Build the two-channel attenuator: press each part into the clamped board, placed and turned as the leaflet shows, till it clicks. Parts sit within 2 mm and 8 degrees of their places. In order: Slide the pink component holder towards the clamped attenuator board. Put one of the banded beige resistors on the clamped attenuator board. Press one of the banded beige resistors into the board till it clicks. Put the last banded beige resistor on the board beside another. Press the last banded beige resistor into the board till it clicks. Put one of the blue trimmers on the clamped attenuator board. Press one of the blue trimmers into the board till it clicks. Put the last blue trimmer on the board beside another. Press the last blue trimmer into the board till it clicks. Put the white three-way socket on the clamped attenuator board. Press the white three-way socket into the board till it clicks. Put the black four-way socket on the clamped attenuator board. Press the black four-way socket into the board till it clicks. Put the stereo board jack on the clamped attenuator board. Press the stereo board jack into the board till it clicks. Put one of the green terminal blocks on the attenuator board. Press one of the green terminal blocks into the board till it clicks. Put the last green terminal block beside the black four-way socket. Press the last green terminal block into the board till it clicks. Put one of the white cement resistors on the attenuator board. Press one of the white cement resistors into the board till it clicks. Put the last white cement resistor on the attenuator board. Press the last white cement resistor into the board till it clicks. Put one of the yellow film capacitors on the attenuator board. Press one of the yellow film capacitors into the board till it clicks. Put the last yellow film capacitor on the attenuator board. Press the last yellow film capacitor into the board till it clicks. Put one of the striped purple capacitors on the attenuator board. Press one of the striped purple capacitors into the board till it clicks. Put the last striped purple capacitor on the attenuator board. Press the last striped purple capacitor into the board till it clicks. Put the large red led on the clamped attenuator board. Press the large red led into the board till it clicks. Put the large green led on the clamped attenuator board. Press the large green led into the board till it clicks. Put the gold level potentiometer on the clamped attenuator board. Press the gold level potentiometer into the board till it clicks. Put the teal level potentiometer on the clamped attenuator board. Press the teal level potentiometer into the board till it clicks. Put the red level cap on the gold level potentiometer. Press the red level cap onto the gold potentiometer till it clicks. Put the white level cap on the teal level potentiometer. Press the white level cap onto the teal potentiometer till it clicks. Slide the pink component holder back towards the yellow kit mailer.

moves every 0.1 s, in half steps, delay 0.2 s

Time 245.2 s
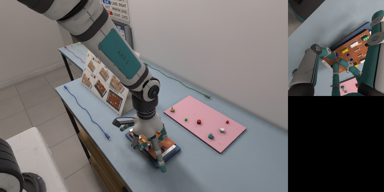C538 R492635354499600500577500564015t500484633i612463629m509512633r491513633l387463629e448489313

Rt500505500m497495499r503495499
Rt500505500m497495499r504495499
Rt500505500m496495500r505495500
Rt500505500m495495502r505495502
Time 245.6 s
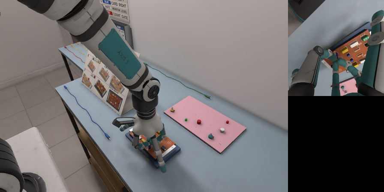C538 R492635354499600500577500564003t500491633i612463629m507507633r493507633l387463629e448489313

Rt500501499i499500501m497499498r503499498l502500502
Rt500503498i498501502m496498497r504498497l504501503
Ri497501503r504497496
R499502497i497501503m496498498l503501502
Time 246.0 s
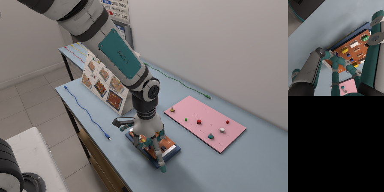C538 R492635353499600500577500564000t500493633i612464630m506505634r494505635l388464630e448489313

R499506497i496501503l503501502
R499510497i497501503l502501502
R499512497i497501502r503498498
R498518496m497498498
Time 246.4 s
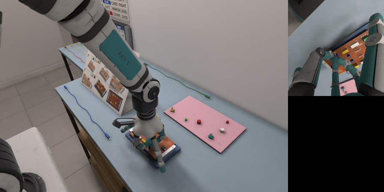C538 R492636354499600500577500564000t500493633i608465633m506504634r494504634l392465633e449490314

R498522496m497499499l501500501
R498522496
hold
R498516496m496499500
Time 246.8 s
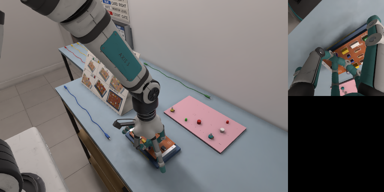C538 R492636354500600501577500564000t500493632i606466635m506504632r494504633l393465634e450490315

R498506496r504499500
R498496496
R498488496
R499480497t500502499i501500500m496499499r504499499
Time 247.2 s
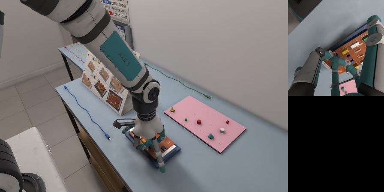C538 R492636354499600500577500564000t500493633i606466634m506504634r494504634l393465634e449490314

R499476497t500497499i503499498m499503498r501503498l497499498
R499478497t500493499i505498496m502507498r498507498l495498495
R499484497t500491499i505498495m503508499r496509499l494498495
R499492497m503506499r497506499
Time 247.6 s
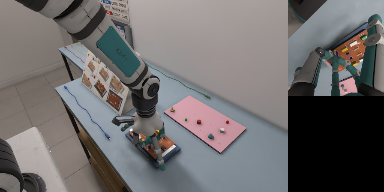C538 R492632353499600500577500564003t500491633i609465633m507507633r493507634l390464632e446488312

R499496497
Rt500499500
Rl499500499
hold
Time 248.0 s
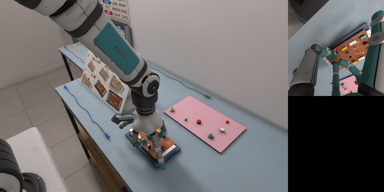C538 R492631353499600500577500564016t500484632i612463629m510513632r490513633l388463630e446488311

R509498501
R522498506l498500498
R540500514
R558500520
R579498528m500501500l497499497
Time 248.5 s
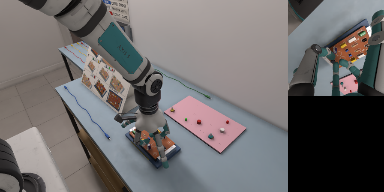C538 R496631355499600500577500564016t500484632i612463629m510513632r490513633l389464631e449489313

R598498535
R611500540501502498500
R619500542
R621498543l498499498
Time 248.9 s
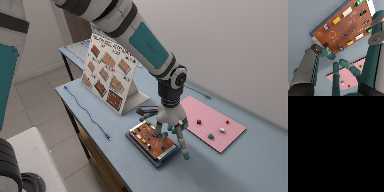C538 R517631363499600500578501563017t500484632i612463629m510513633r490513633l388464630e460496319

R621498543499502497500
R621498543
R616498543l500500499
R605500539
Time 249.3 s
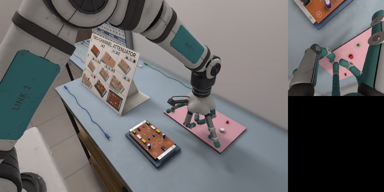C538 R544631373499600499578501562017t500484632i612463629m510514633r490513633l387463629e475511326

R592502533
R576506529l497499497
R563512523l496499496
R550520518501502498500l496499496
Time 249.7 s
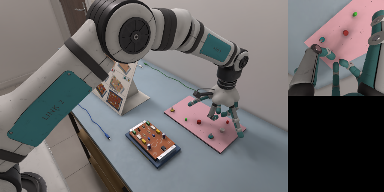C538 R565632381499600499578501562017t500484632i612463629m510514633r490513633l391465632e487528331

R539526513l496499496
R525526508
R512524503
R504516500
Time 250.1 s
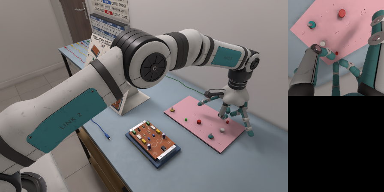C538 R574637385500600499579501562017t500484632i612463629m510514633r490513633l389464631e492543333

hold
hold
hold
R498508499
R500518500
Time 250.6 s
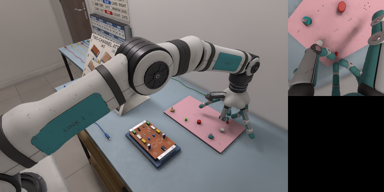C538 R575640385500600500579500562017t500484632i612463629m510514633r490513633l389464631e493545333

R501522498
R499518497
R498514496
R498510499
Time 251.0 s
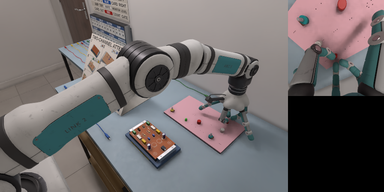C538 R575644385500600500579500562017t500484632i612463629m510514633r490513633l389464631e493548334

hold
hold
Rt500501500m499499500r501498500l499499498
Rt500505500m497496500r503496500
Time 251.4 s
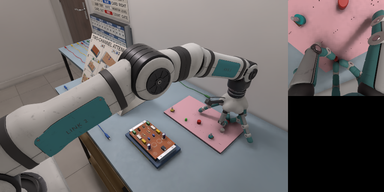C538 R575646385500600500579500562017t500484632i612463629m510514633r490513633l389464631e493549334

hold
Rt500505500m497496500r504496499
Rt500505500m497496500r504496499
Rt500505500m497496500r504496500
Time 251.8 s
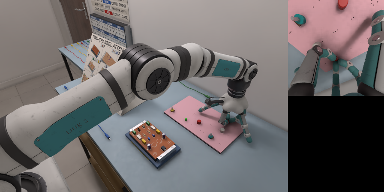C538 R575646385500600500579500562008t500489632i612463629m507510633r493509633l391465633e493549334

Rt500501500m496496500r501499500
Rt500501499m498498499r501499499
Rt500502498i499500501m498498497r502498497l497499497
Ri499501502l498500498
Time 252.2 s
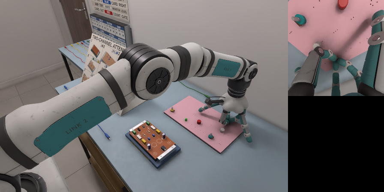C538 R575645385500600500579500562004t500490634i612463629m506508634r494508634l392465633e493549334

Ri498501502m499499498l498500499
Ri496502504
hold
R499496497i496501503l499500499
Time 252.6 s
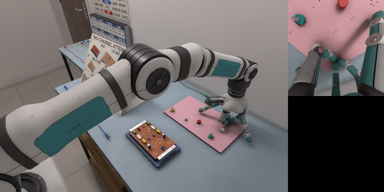C538 R575646385500600500579500562004t500490633i610464631m506508634r494508633l391465633e493549334

R499484497l501500501
R498470496
R491460495
R482460492
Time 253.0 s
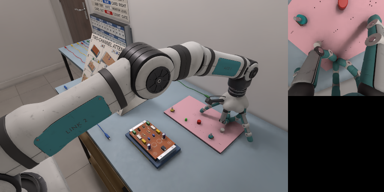C538 R575642385500600500579500562004t500490633i606465634m507508634r494508633l391465633e493546334

R474460489
R465466484
R456472481
R449478477
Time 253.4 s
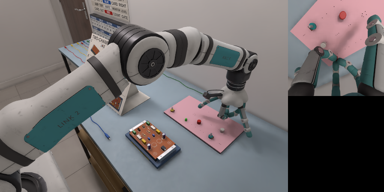C538 R570635383500600500579500562004t500490633i606465634m507508634r494508633l392465633e489534332

R442484473
R432490469
R416494465
R403496459
